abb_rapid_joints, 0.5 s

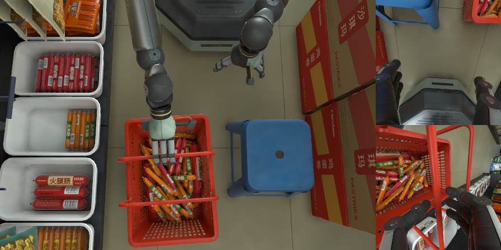R joints 30 9 -26 49 -2 -27 25, 773 -198 402, 75 4 -66, 66 5 75, 27, tips 0 -23 144, 23 21 146, 0 21 147, -23 21 146. L joints 10 -4 -25 84 -1 -94 116, 483 43 393, 0 0 -100, 0 -100 0, 126, tips 0 76 145, 23 -74 147, 0 -74 147, -23 -74 147. Torso joints 454. Camera 830 -130 1270, -18 0 -98, 0 100 0
T_ROB_R: MoveAbsJ [29.9,9.0,-26.2,49.0,-1.5,-27.4,25.4], vmax, fine, tool0;
T_ROB_R: g_MoveTo 26.7;
T_ROB_R: Set_thumb [0.0,-23.0,144.4];
T_ROB_R: Set_index [23.0,21.3,146.5];
T_ROB_R: Set_middle [0.0,21.4,146.6];
T_ROB_R: Set_ring [-23.0,20.7,146.4];
T_ROB_L: MoveAbsJ [9.5,-4.4,-24.5,83.6,-0.9,-94.0,115.8], vmax, fine, tool0;
T_ROB_L: g_MoveTo 126.1;
T_ROB_L: Set_thumb [0.0,75.8,144.9];
T_ROB_L: Set_index [23.0,-74.1,146.5];
T_ROB_L: Set_middle [0.0,-74.1,146.5];
T_ROB_L: Set_ring [-23.0,-74.1,146.5];
Set_torso [453.7];

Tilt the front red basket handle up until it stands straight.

T_ROB_R: MoveAbsJ [25.7,11.2,-25.6,58.6,-1.7,-32.2,25.8], vmax, fine, tool0;
T_ROB_R: g_MoveTo 49.9;
T_ROB_R: Set_thumb [0.0,-35.7,144.4];
T_ROB_R: Set_index [23.0,34.3,146.5];
T_ROB_R: Set_middle [0.0,34.4,146.7];
T_ROB_R: Set_ring [-23.0,34.4,146.4];
T_ROB_L: MoveAbsJ [9.5,-4.4,-24.6,83.6,-0.9,-94.0,115.8], vmax, fine, tool0;
